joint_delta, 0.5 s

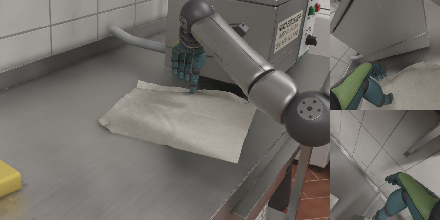R joints 98 16 -68 73 -120 93 -130, 663 -40 1239, 0 0 -100, 100 2 0, 96, tips 15 -12 123, 21 106 124, 4 106 125, -13 107 122, -28 104 102. L joints 32 33 -34 104 67 -77 -33, 494 107 904, 2 -3 -100, -28 96 -4, 52, tips 15 -15 124, 21 -81 126, 4 -83 125, -12 -85 122, -27 -81 110. Camera 288 1147 1313, 23 -88 -42, -96 -28 7

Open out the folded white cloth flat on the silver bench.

L397523537635340532730481t500491500i500511500m500511500r500512500l500508500
